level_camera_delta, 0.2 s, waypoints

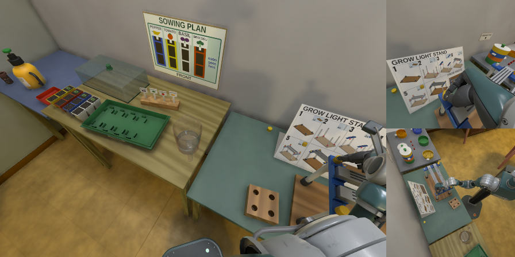R 493 474 251, -7 89 46, 98 -3 21, 0, tips 17 36 125, 17 46 124, 6 43 67, -10 40 60, -21 40 54. Base. Head -15 52. Camera 738, 0 79 62, 100 0 0

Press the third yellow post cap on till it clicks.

R498514501497500503500t500521492i503487494m500500499r500501499l500500499 B500500500
